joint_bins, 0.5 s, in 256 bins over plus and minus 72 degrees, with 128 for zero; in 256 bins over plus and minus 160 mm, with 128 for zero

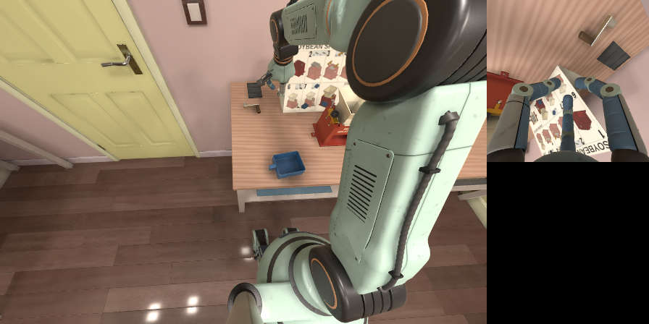R joints -8 23 86 -14 49 12, 591 36 175, 28 -13 -95, 96 8 27, 27, tips 0 -21 147, 19 10 147, -18 11 147. Torso joints 271. Base. Camera 36 207 620, 46 -2 -89, -5 -100 0

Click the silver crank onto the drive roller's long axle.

114 168 74 127 160 135 48 128 128 128 128 128 128 128 128 128 128 128 128 128
